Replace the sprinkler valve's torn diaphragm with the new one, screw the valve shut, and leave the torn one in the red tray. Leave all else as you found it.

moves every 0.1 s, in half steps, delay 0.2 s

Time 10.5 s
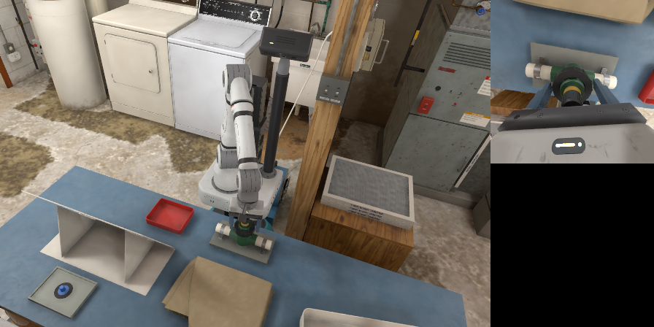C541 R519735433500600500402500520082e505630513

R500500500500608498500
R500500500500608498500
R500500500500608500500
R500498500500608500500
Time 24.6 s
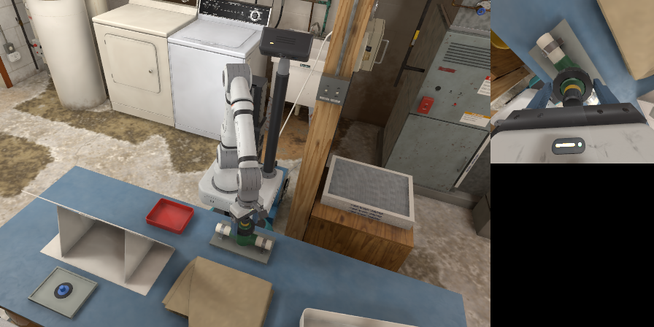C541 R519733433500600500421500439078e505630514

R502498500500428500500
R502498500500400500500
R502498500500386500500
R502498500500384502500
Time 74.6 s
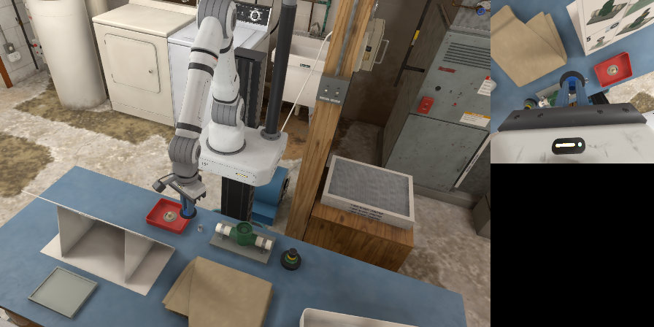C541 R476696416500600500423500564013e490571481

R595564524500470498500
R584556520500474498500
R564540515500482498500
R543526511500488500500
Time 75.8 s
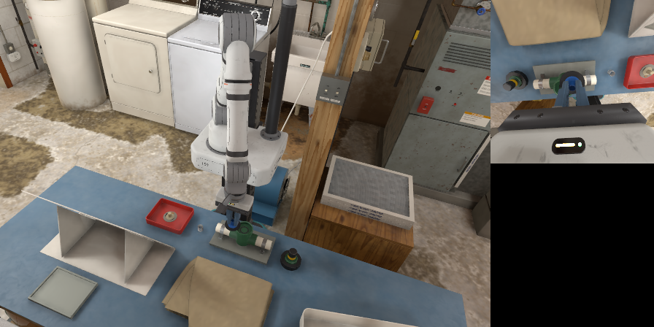C541 R508717425499600500406499534013e503577469

R543522534
R550528539500500498500
R541530531
R525530520
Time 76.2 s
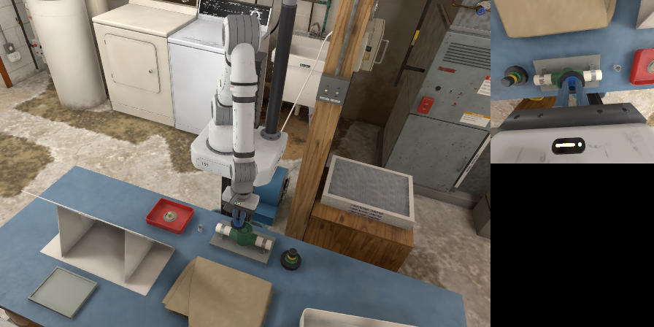C541 R514721429499600500406499534013e506577469

R511522508
R504514503
hold
hold
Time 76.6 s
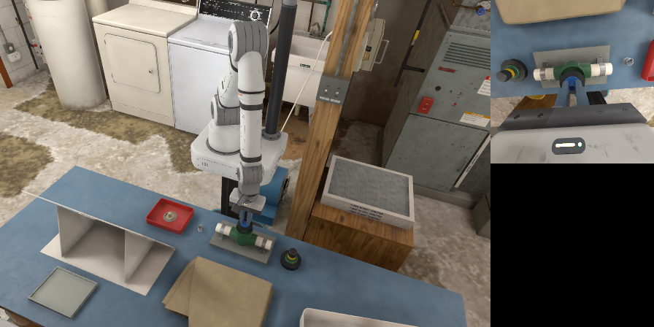C541 R519726433500600500406500534013e511580466

hold
R500512502
R502524502
R502532500
R500530500
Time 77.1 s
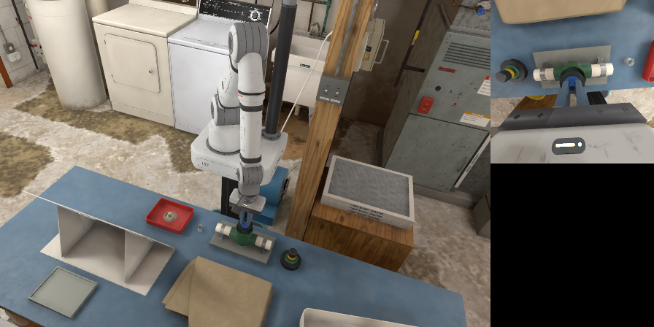C541 R519727433500600500406500534013e511581464

R500522500
R502520502
hold
hold
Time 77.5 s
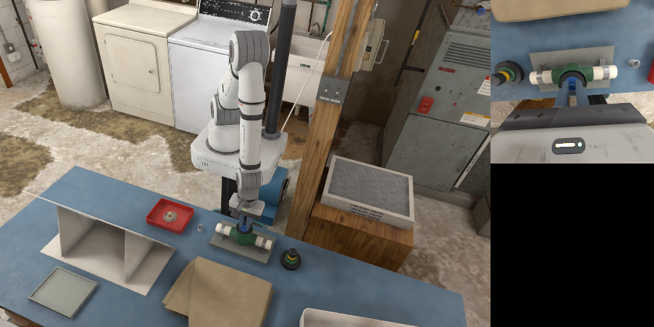C541 R519732433501600500406501534013e512584460

R502502502
R500494500
R498490498
R496488497
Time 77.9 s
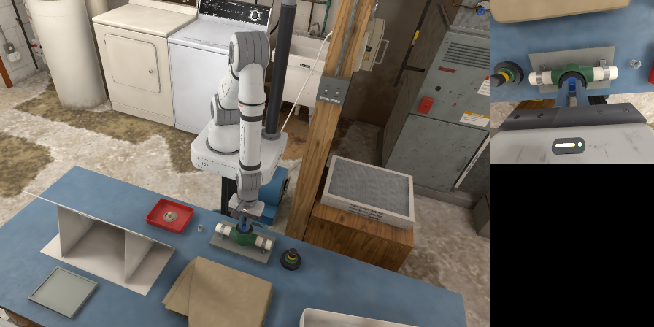C541 R519733433500600500406500535013e512585459

hold
R498498498
hold
hold
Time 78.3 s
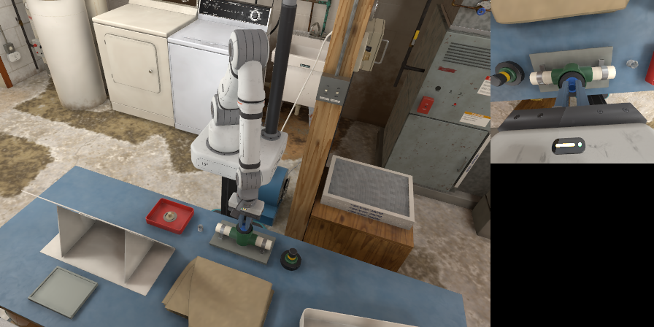C541 R518731433500600500406500534013e511584461

hold
R500500498
R501500496
R501502496
R500504498
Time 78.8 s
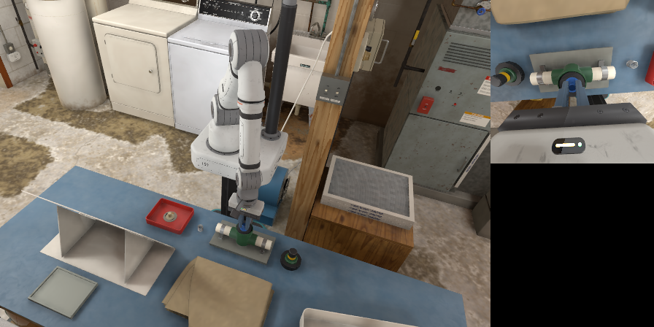C541 R518731432500600500406500534013e511584460

R500508498
R500512500
R500512500
R500510502
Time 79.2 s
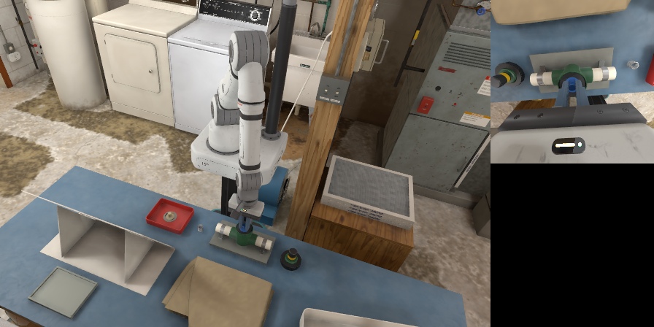C541 R518732432500600501406500534013e511584459

R502512502
R501514504
hold
hold
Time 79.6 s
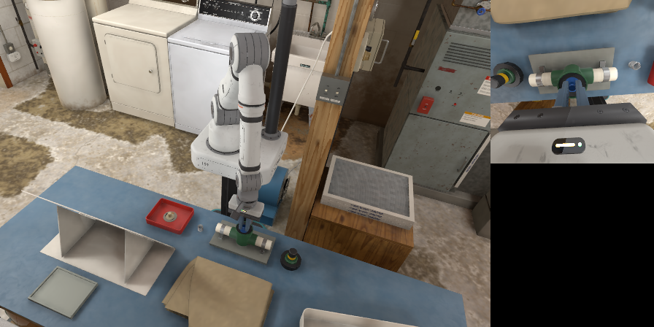C541 R519733432500600500406500534013e512585458

hold
R498504500500500500512
hold
hold
hold
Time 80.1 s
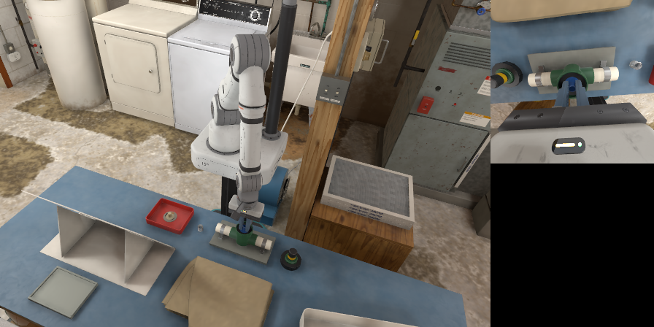C541 R519734433500600500406500534012e512586458

hold
hold
hold
R502492500
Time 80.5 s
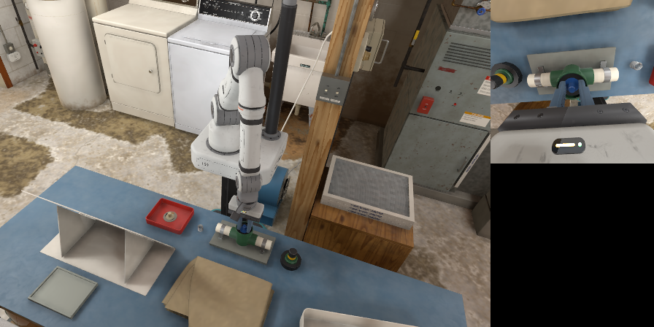C541 R518735433500600500406500534024e512586457

R502484500
R500474500
R496468501
R481468507
R459474513500500500505
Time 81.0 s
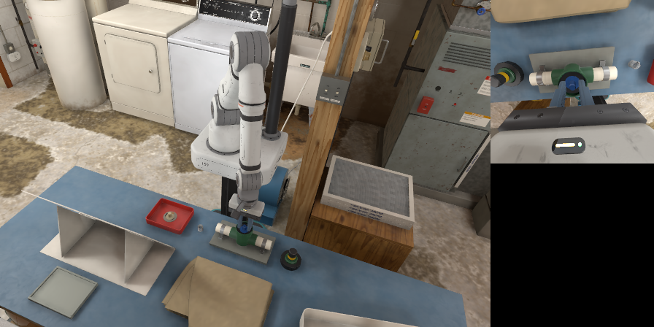C541 R519732432500600500406500534024e512584460

R429484523
R408494527500500500505
R395498531
R393504535502500502503
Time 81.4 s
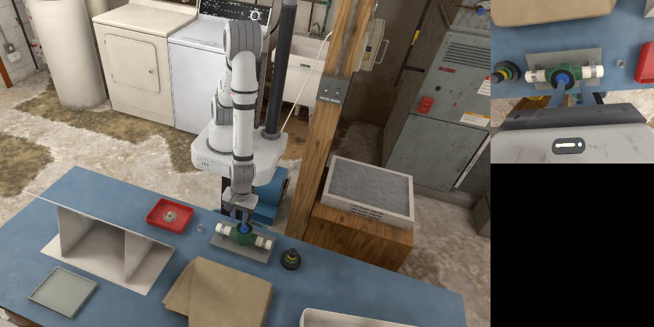C541 R511726435500600500406500534029e506579466

R395516533
R404534530
R427556522
R453572514
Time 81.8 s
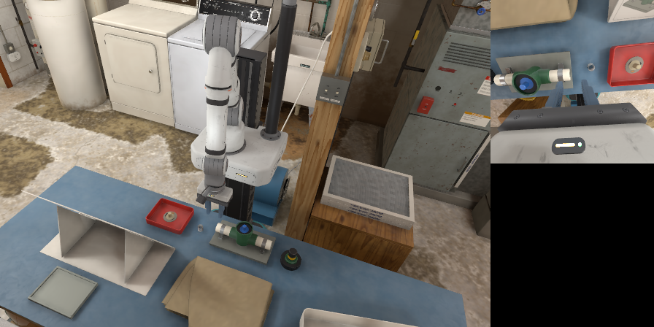C541 R489727442500600500406500534036e492579467

R477564506
R491546503
R498526500
R500514500
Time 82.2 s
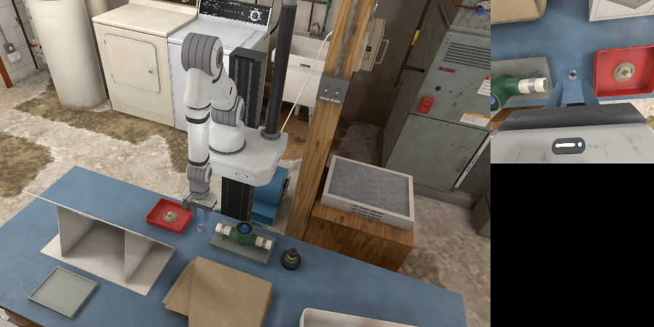C541 R478740446500600501406500534036e481588455

R500506500
R500502500
hold
hold
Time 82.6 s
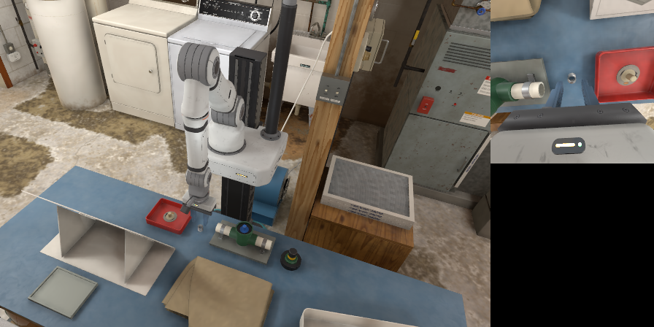C541 R478744446500600500406500534036e479592451

R500516500
R500530500
R500538500
R500534500
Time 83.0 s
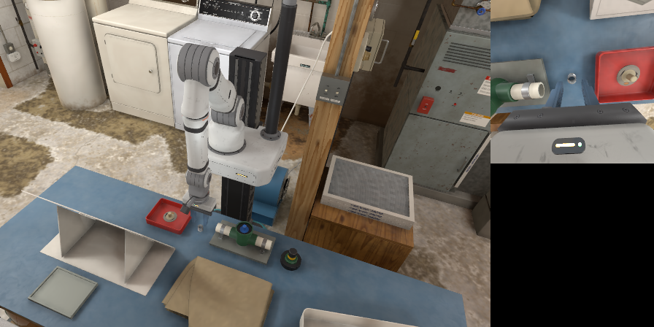C541 R478745446500600500406500534036e479593450

R500524500
R500514500
hold
hold
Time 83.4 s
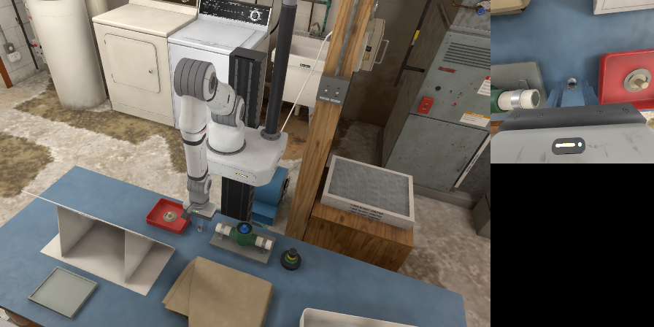C541 R478752446500600500406500534036e478600444

hold
R500500500500500500464
hold
hold
hold
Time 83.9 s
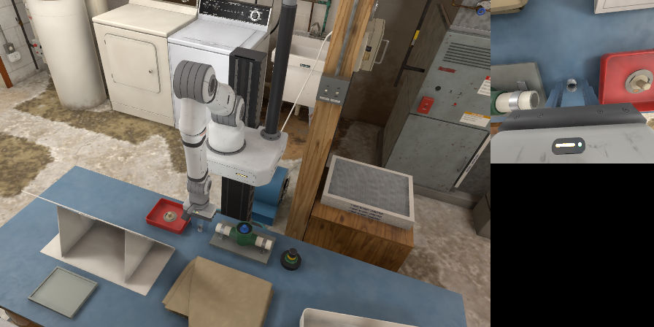C541 R478753445500600500406500534036e477600444

hold
hold
hold
hold
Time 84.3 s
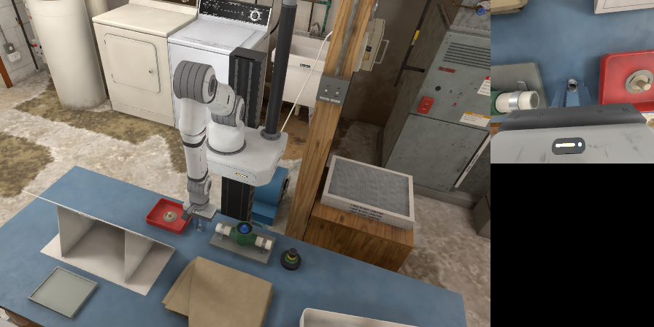C541 R478753445500600500406500534020e477601444

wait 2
R500486500
R500466500
R500438502
R502416502
R508402499
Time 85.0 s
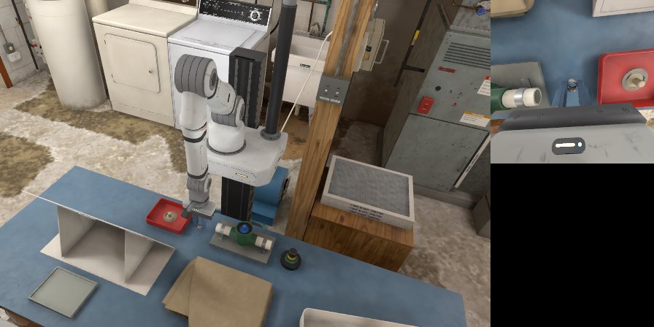C541 R478748445500600500406500534020e478597446

R519398497
R542408489
R566426481
R590454473
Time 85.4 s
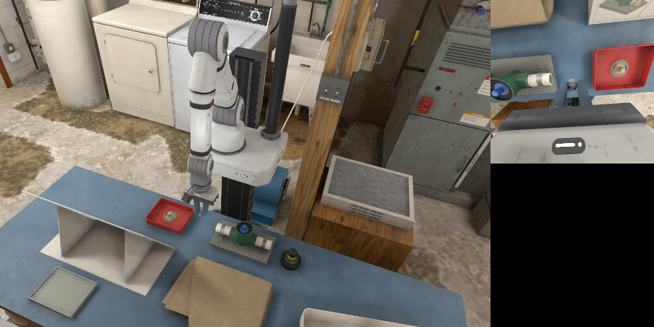C541 R481728445500600500406500534020e484581465

R603478469
R609494468
R607502467
R596506472
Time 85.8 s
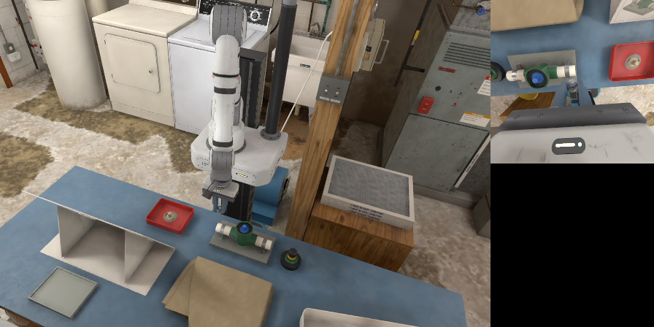C541 R499719439499600500406499534020e497574475

R581510475
R551518484
R524526492
R507522497
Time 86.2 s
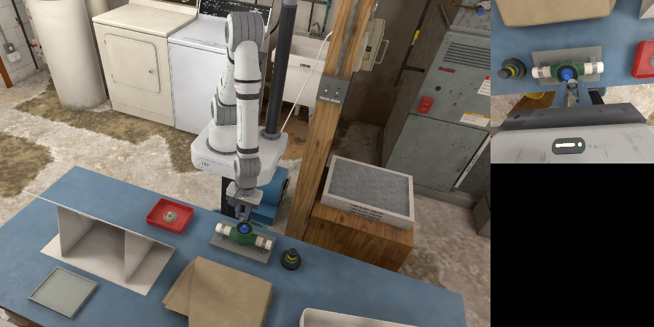C541 R517721434499600500406499534020e508576471

R502514498
hold
hold
hold
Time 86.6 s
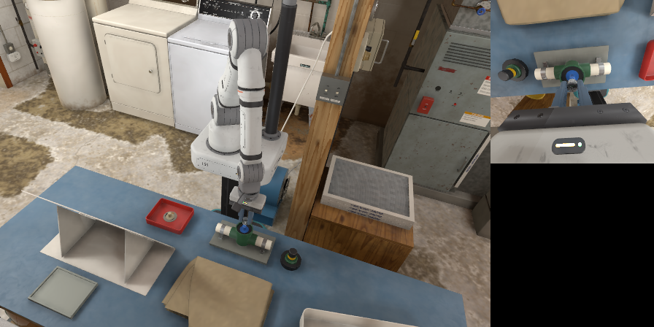C541 R519724433500600500406499534020e510579467

R500510502
R500520502
R500526500
R500526498
R500524500
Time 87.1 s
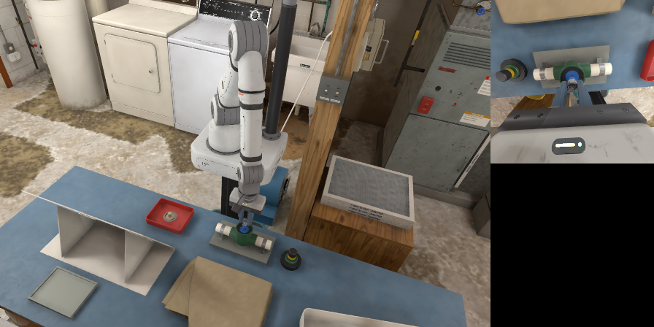C541 R519726433499600500406499534020e511580465

R500522500
R500516500
R500510500
hold
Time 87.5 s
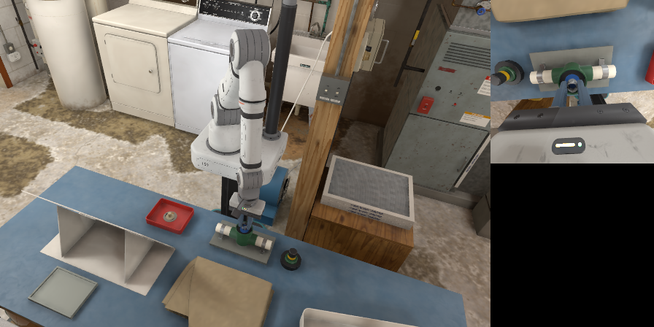C541 R519732433499600500406499534020e512584460

R500502500
hold
hold
R500502500500500500511
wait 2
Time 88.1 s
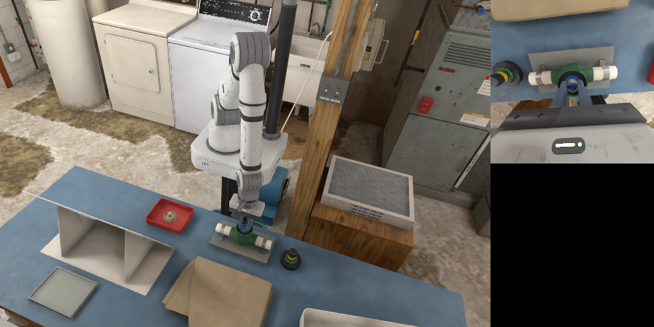C541 R519733433500600500406499534020e512585459

hold
hold
hold
hold
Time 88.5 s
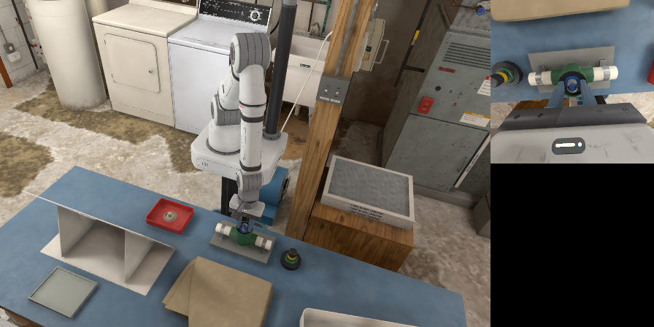C541 R519733433500600500406499534031e512585459

hold
R500492500
R500486500
R500476500
R502472500
R517470495
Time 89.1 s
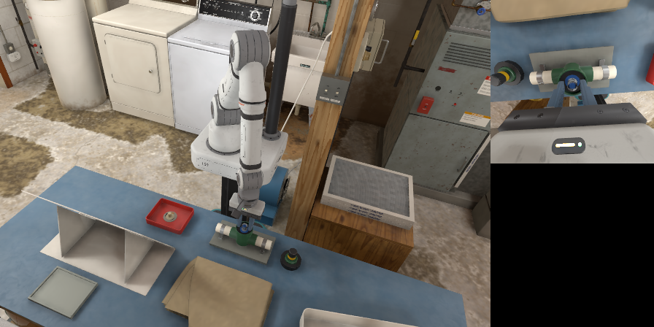C541 R519731433500600500406499534031e512584460

R539474486500500500505
R567482473
R588492462500500500508
R598498458
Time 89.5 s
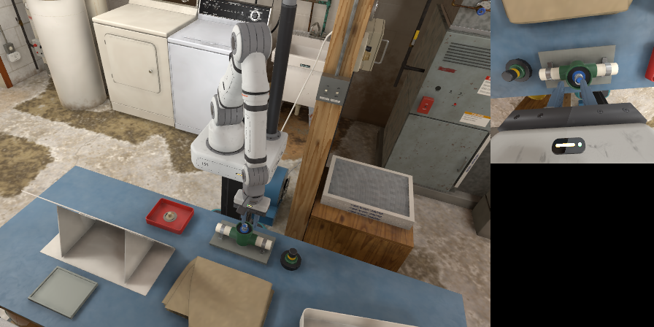C541 R524725431499600500406499534035e513581465

R602500458500500498503
R604502459
R600508460
R587524464
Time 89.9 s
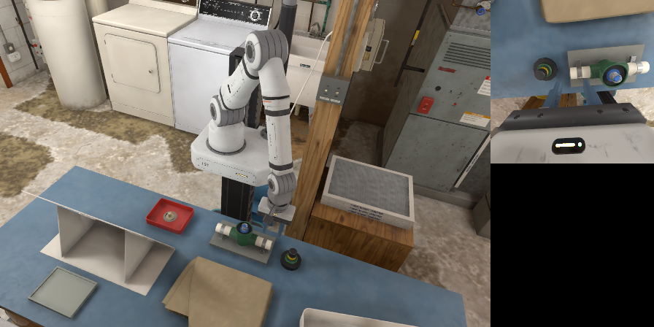C541 R544725422499600500406499534042e523584464

R567538473
R537542484
R513536492498500498503
R500526498
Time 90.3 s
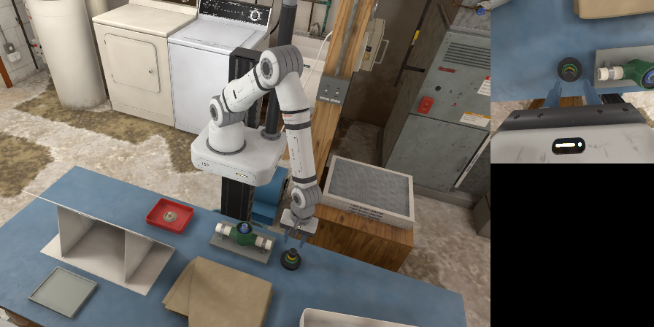C541 R561731415499600501406499534042e534592459

R500514500
R500506502500500500500
hold
hold
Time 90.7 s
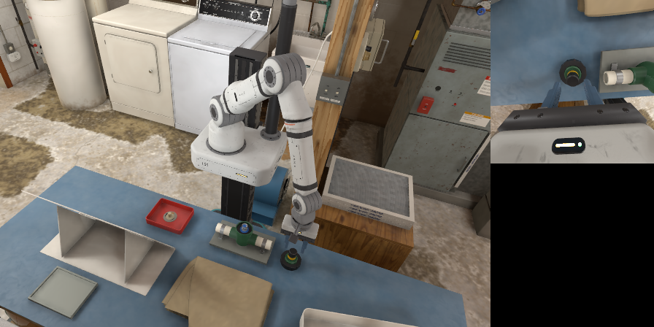C541 R562736415500600500406500534045e536596456

hold
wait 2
R500518500
R500536500
R500546498
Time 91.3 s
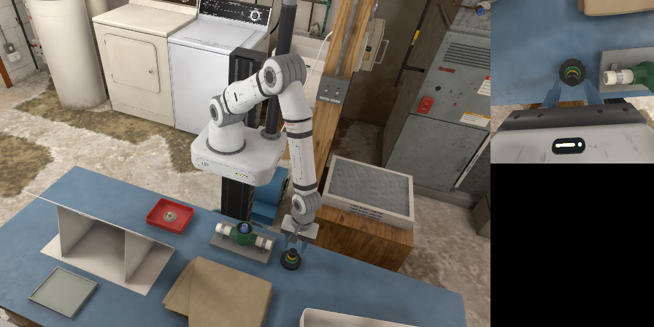C541 R562736415500600500406500534045e536596455

R500542498
R500530500
R500516502
R500506500
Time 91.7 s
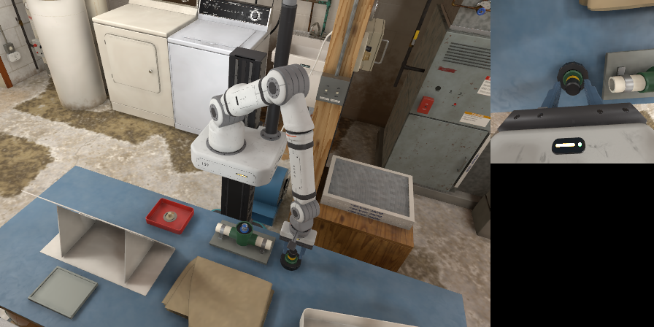C541 R562745415500600500406500534045e539602451

hold
hold
R500500500500500500460
R500500500500500500460
R500500500500500500460
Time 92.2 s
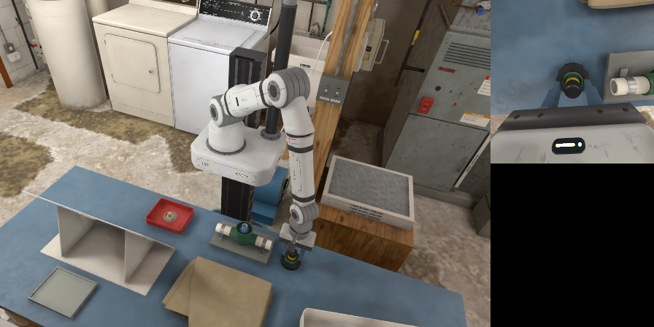C541 R562746415500600500406500534045e539604450

hold
R500498502500500500464
hold
hold
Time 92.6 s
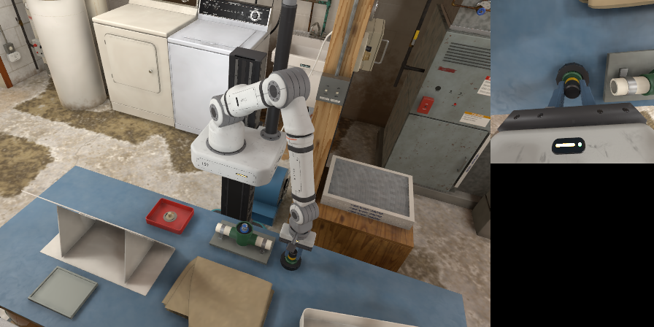C541 R561746415500600500406500534028e539604450

hold
R500494500
R500486500
R500476500
R500464500
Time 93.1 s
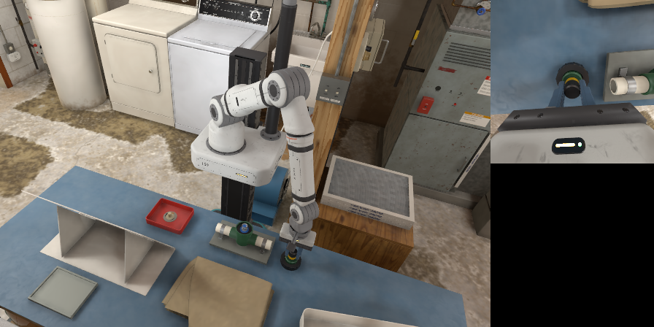C541 R562746415500600500406500534027e539603450

R500438500
R498412502
R491394505
R478394509
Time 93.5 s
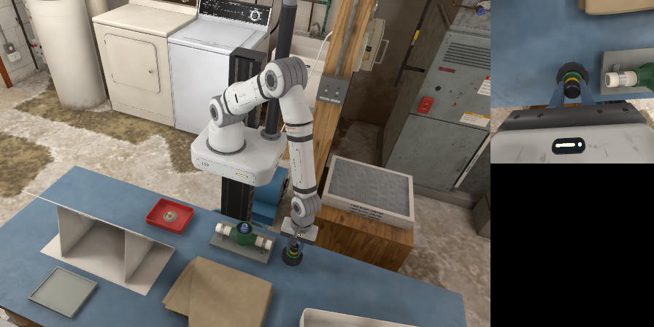C541 R562736415500600500406500534027e537598454

R454410519
R430432529
R410460538
R400482540
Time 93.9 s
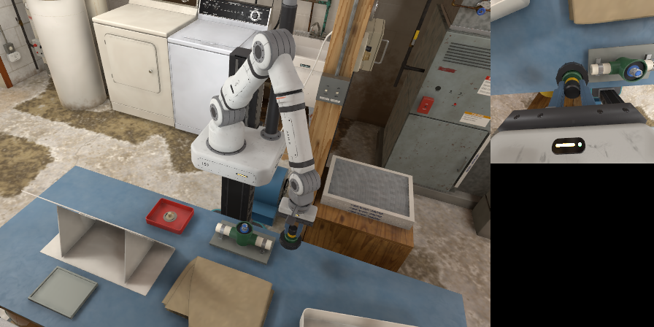C541 R555716418500600500406500534027e528584466

R395496543
R398500542
R404502541
R415506534
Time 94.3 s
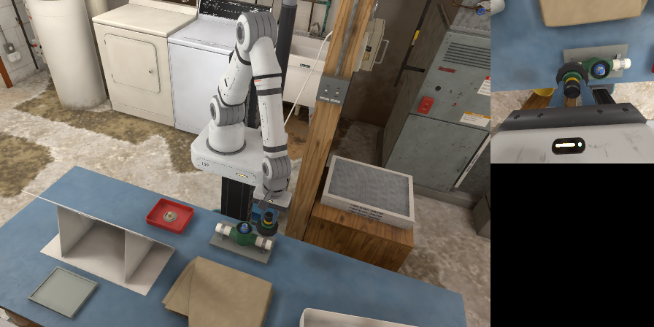C541 R535712426501600500406501534027e516576474

R441514523
R467520513
R489518504
R498512502500500502500
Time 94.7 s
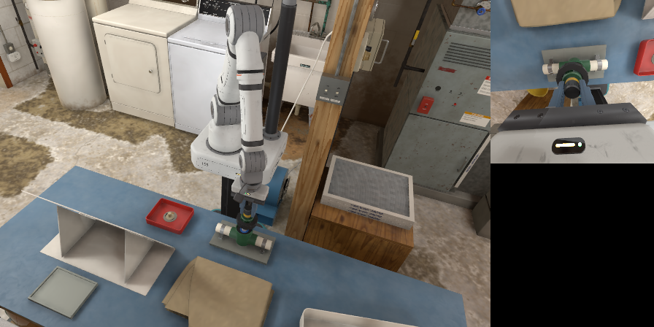C541 R520714433501600500406501534027e508573477

R500506500
hold
hold
hold
